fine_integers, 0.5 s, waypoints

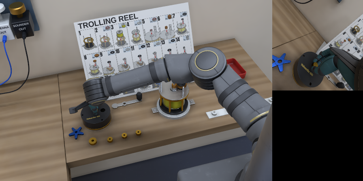R 508 369 872, 0 0 -100, 100 4 0, 10, tips 13 29 103, 20 51 105, 5 52 104. Base. Camera -220 350 1658, 70 -13 -70, -23 -97 -6
50839,36887,87159,-21711,-22683,47,1035,1292,2864,10349,2039,5121,10467,460,5198,10444,0,0,0

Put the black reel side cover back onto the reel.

50544,32524,94859,-21805,-22587,40,0,1386,4036,9965,1889,4522,10306,457,4593,10246,5,-13,0
